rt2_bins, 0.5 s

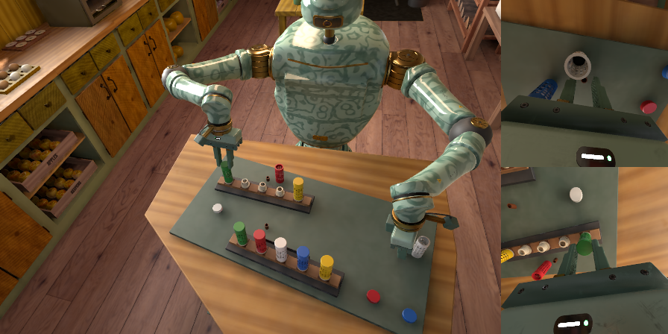R 517 -249 125, 18 -1 -98, -7 -100 0, 28. L 636 282 34, 4 17 -99, 97 -24 0, 28. Base. Camera 1092 89 808, -62 -27 -74, -29 95 -11

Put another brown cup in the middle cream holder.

0 128 128 125 128 128 128 156 128 127 129 128 128 128 237 128 128 128
